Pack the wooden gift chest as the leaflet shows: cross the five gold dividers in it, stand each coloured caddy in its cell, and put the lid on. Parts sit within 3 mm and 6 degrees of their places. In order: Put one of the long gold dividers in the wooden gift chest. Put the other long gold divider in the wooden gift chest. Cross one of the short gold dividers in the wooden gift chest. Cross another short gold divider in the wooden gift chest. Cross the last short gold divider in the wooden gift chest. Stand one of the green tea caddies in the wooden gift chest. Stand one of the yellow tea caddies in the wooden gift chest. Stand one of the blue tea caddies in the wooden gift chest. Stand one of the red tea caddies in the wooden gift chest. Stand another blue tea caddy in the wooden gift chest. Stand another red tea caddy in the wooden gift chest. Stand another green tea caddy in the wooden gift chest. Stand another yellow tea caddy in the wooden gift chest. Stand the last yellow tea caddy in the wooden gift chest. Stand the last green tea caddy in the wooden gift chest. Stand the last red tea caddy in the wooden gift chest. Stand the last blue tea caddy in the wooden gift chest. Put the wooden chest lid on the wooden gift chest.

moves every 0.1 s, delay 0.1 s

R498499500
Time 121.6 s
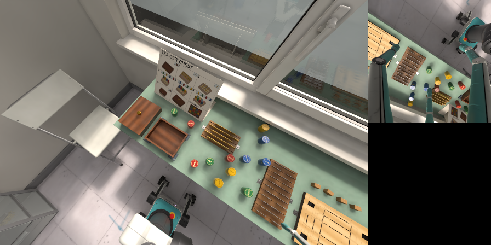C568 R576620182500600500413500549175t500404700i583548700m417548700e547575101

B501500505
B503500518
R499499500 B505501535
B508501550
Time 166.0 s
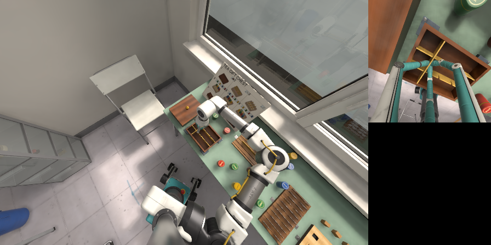C568 R522714320499600497561498421000t500493698i503503699m496503699e585631259

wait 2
Rt500516494i481488490m521487490
Rt500504499i495497498m505497498
Rt500499500i501500500m499500500
Rt500499500i501500500m499500500
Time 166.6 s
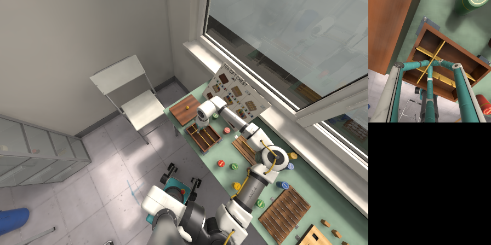C568 R522715320499600497561498421001t500492699i504504699m495504700e585631260

Rt500499500i501500500m499500500
Rt500498500i502501500m498501500
Rt500497499i503501499
hold
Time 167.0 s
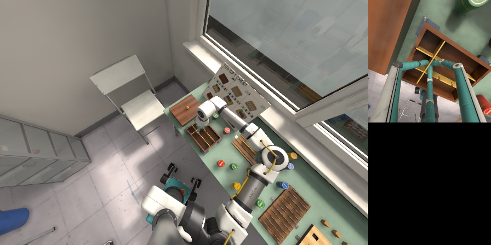C568 R522715320499600497561498421005t500489698i505505698m493505700e585631260

Rt500500499i504501501m498501500
Rt500502500i504501501
R499496499
R499485499502500499500i504501501
R501472498503501499500m498500500
R507458496503506499500t500499501i502501501m497501500
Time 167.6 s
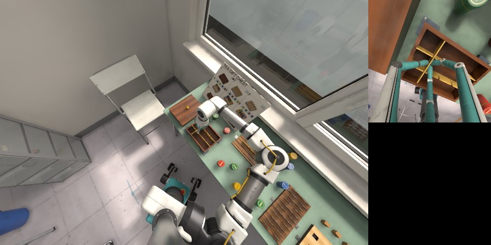C568 R522712320500600498561499421008t500490698i509506699m491506699e585629258

R516455492501512500500t500495501i504502500m495503500
R529465487500517500500t500494501i505502500m495503500e520481475
R539479482500521500500t500495501
R544491479500522500500m498500500
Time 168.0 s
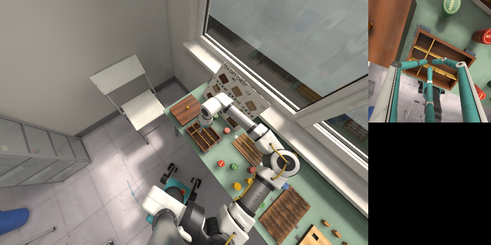C568 R529700318500600500550500413019t500484699i514508699m486509699e591622251

R545496479499523500500m499500500
R544498480499523500500t500499500
R543499481499523500500
R542499481500523499500
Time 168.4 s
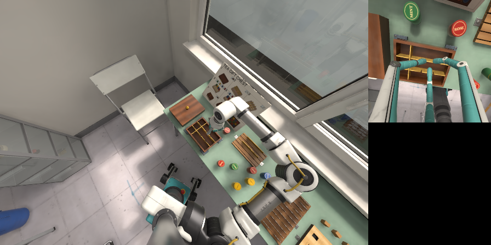C568 R544698311500600500525500403022t500483700i515508699m485509699e601622239

R541499481500523499500
R540499481500523499500e519501467
R540499482500523500500e518501466
R540499482500523500500
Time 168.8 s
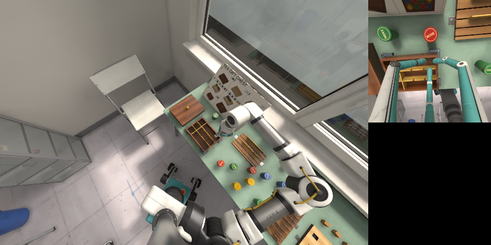C568 R559699305500600500498500400022t500482700i515508699m485509699e607622228

R540499482499524500500
R540499482499523500500
R540499482499523499500
R541498481500523499500
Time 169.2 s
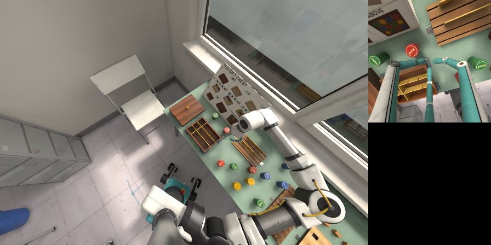C568 R572699299499600500471500404022t500482700i515508699m485509699e612624217

R542498481500523499500
R543498480500523500500e509503469
R544499480500523500500
R545499480500523500500
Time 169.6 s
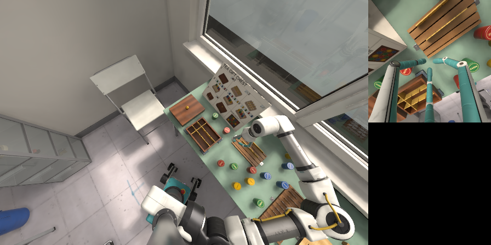C568 R587698293500600500446500416022t500482700i515508699m485509699e615625206

R546501479500523499500
R547506479500522499500
R543512480500519499500
R531520485499513500500
